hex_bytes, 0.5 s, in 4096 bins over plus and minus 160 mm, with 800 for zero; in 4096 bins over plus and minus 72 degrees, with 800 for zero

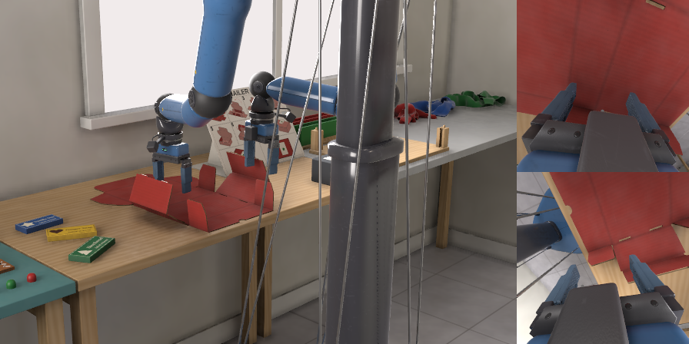R 9 554 2010, -2 100 -3, -59 1 80, 94. L -237 617 2028, 2 100 0, 79 -2 -61, 94. Base. Camera 675, 0 27 96, 100 -1 0

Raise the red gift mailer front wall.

786786B687FF7D571C0007E8861A8180B7E888F007800800800
